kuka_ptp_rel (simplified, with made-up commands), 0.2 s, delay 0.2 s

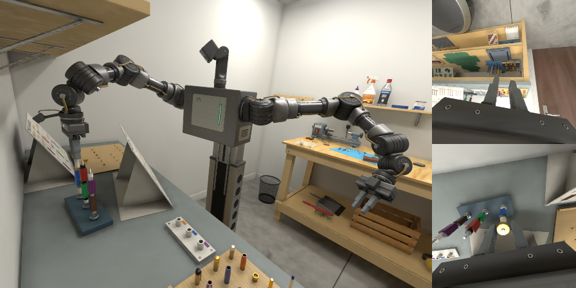R joints 111 3 -132 54 -68 41 -33, 667 -170 1064, 0 0 -100, -11 -99 0, 31. L joints 72 131 -110 88 -35 51 27, 94 702 975, 59 -32 -74, 54 84 7, 22. Torso joints 771. Base. Camera 917 617 1341, -79 -55 -28, -59 80 9

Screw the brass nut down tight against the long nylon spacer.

R: PTP_REL {A1 0.04, A2 0.19, A3 0.21, A4 0.22, A5 -0.19, A6 -0.30, A7 -22.09}
L: PTP_REL {A1 0.02, A2 0.06, A3 -0.02, A4 0.09, A5 0.01, A6 -0.06, A7 -0.01}
